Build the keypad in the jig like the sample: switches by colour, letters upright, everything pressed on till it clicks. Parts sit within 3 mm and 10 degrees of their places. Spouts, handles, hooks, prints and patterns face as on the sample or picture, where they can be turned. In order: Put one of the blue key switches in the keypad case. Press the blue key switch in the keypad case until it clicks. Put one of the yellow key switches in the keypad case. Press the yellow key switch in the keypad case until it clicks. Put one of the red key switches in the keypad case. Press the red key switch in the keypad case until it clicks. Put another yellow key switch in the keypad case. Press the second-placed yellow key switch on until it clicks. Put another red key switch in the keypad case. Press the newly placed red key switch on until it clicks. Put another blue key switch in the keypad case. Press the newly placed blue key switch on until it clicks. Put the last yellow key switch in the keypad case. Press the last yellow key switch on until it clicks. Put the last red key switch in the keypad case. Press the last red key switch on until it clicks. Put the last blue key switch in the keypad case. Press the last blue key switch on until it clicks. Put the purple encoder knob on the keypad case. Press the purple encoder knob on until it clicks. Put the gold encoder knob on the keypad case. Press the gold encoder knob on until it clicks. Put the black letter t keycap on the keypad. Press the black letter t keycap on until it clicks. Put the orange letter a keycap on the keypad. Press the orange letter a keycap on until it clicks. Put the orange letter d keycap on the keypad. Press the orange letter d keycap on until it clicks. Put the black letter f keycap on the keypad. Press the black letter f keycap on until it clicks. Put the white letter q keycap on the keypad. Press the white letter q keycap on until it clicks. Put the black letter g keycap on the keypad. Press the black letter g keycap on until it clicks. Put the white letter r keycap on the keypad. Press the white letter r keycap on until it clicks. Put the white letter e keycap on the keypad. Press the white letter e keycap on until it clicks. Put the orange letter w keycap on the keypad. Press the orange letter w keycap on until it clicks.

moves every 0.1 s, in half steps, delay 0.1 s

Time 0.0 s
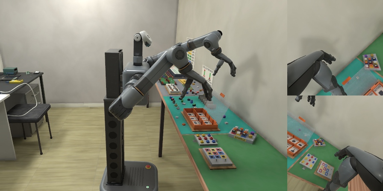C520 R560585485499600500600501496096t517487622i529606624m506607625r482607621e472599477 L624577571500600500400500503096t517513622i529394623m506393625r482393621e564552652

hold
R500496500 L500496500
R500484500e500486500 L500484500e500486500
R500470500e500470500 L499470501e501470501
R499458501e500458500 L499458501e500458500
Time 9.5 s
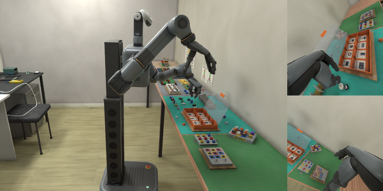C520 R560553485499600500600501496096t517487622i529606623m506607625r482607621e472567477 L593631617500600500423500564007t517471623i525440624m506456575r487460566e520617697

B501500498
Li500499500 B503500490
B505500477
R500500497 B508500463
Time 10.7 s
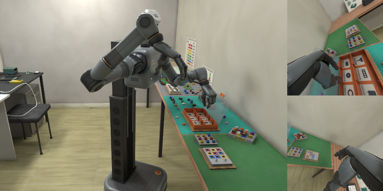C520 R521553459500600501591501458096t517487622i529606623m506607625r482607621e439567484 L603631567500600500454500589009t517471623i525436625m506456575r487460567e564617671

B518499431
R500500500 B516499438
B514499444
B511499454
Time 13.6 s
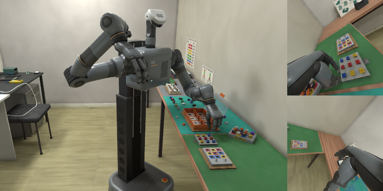C520 R488553449500600501574501433096t517487622i529606623m506607625r482607621e415567499 L597645520500600499462500592009t517471623i525436625m506456575r487460567e587623630

L499520496497500500500
L497526494496500501500
L496528496497500500500
L499526499
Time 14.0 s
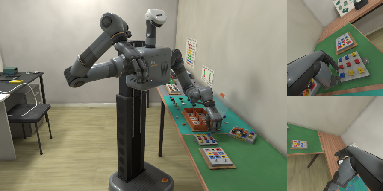C520 R488553449500600501574501433096t517487622i529606623m506607625r482607621e415567499 L597649519500600498462502592009t517471623i525436625m506456575r487460567e585624630

L499522499
L500520500
L500514500
L500512500
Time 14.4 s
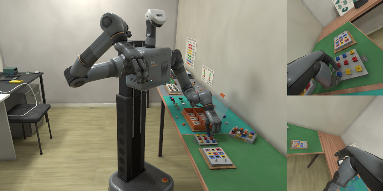C520 R488553450500600501574501433096t517487622i529606623m506607625r482607621e415567499 L596654518500600497462503592008t517471623i525438624m506456575r487460567e584624631

Li500497501
Li500496501
Li500495501
hold
Li501494502
Lt500500501
Li501493502
hold
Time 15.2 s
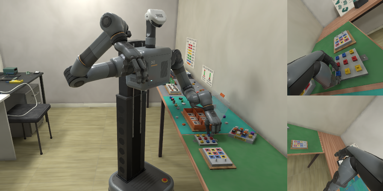C520 R488553450500600501574501433096t517487622i529606623m506607625r482607621e415567499 L596654518500600497462503592007t517471623i525439624m506456575r487460567e584624631

Li501492502
L500506500t500501500
L499504501i501491502
hold
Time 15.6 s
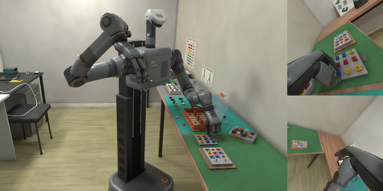C520 R488553450500600501574500433096t517487622i529606623m506607625r482607621e415567499 L596654518500600497462503592007t517471624i525438625m506456575r487460567e584624631

L499504499
Li501492501
hold
Lt500495500i500499501
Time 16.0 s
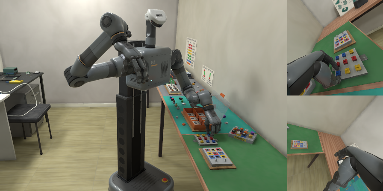C520 R488553450500600501574501433096t517487622i529606623m506607625r482607621e415567499 L596654519500600497462503592009t517472624i525436625m506456575r487460567e584624632

Lt500493500i500503501
Li500504500
L499504499501502501500t500498499i499507499
Li499507499
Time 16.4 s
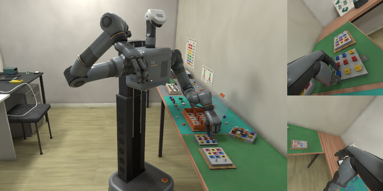C520 R488553450500600501574501433096t517487622i529606623m506607625r482607621e415567499 L596654518500600497462503592006t516469625i525438626m506456575r487460567e584624631

hold
Lt502492499i500503499m500500499r500500499
Lt502490498i500503498m500500497r500500497
hold
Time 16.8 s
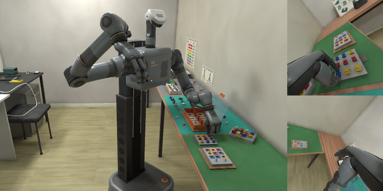C520 R488553449500600501574501433096t517487622i529606623m506607625r482607621e415567499 L596654518500600497463503593004t516470624i524442625m506456575r487460566e584624631

Lm500500497r500500497
Lm500500497r500500497
L501496499
L501486499i500504499m500500497r500499498
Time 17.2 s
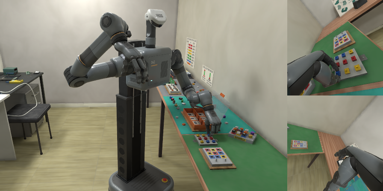C520 R488553450500600501574501433096t517487622i529606623m506607625r482607621e415567499 L596654519500600497463503593003t516469624i525442625m506456571r487460563e584624631

L500468494
L498460489t501494499r500499499
L497464467
L494472443500498500500
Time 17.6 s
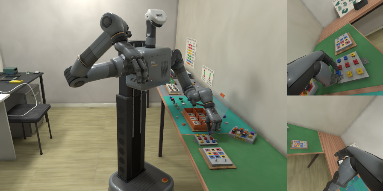C520 R488553449500600501574501433096t517487622i529606623m506607625r482607621e415567499 L596649517500600497463503593002t516467624i525440625m506456568r487459561e585624629

L492482418
L490488400500498500500
L489492393
L488494392499498499500e501472401
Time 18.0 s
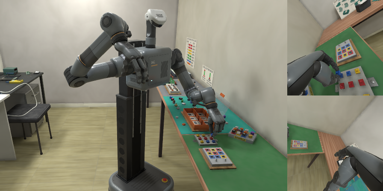C520 R488553449500600501574501433096t517487622i529606623m506607625r482607621e415567499 L594644498500600498461502592002t516467624i525440625m506456568r487459561e587621606

L486498393497498500500e518454407
L487504398e529440414
L491508410e527436423
L493510425497498500500e508450435
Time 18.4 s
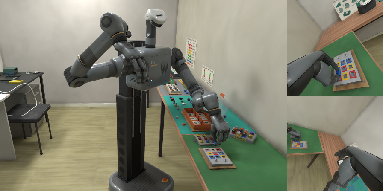C520 R488553449500600501574501433096t517487622i529606623m506607625r482607621e415567499 L591644477500600498461502592002t516467624i525440625m506456568r487459561e590613590

L497514449
L497518470
L499514487
L501512499
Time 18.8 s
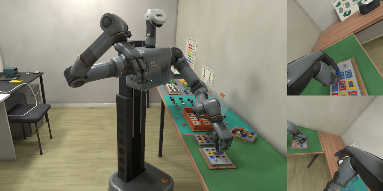C520 R488554449500600501574501433096t517487622i529606623m506607625r482607621e415567499 L590647465500600497460503591002t516467624i525440625m506456568r487459561e590605580

L501508501500500500500
hold
hold
L500504503
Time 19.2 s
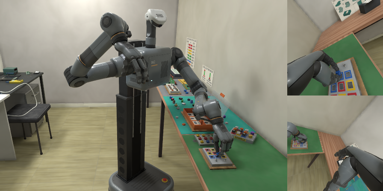C520 R488553449500600501574501433096t517487622i529606623m506607625r482607621e415567499 L591648465500600497460503591002t516467624i525440625m506456568r487459561e589606579

L503508506497498500500
L503514506
L503518503
L501514501
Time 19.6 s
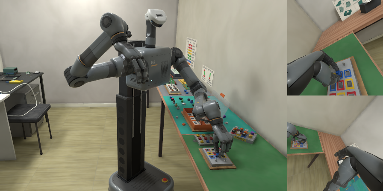C520 R488553449500600501574501433096t517487622i529606623m506607625r482607621e415567499 L591650466500600496459504591002t516467624i525440625m506456568r487459561e589607581

L500510500
L501512501
hold
hold
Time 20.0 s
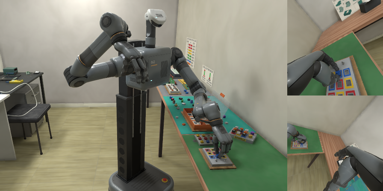C520 R488553450500600501574500433096t517487622i529606623m506607625r482607621e415567499 L591651466500600495459504591001t515466624i525440625m506456568r487459561e589607581

hold
L501512501500500500500
hold
hold
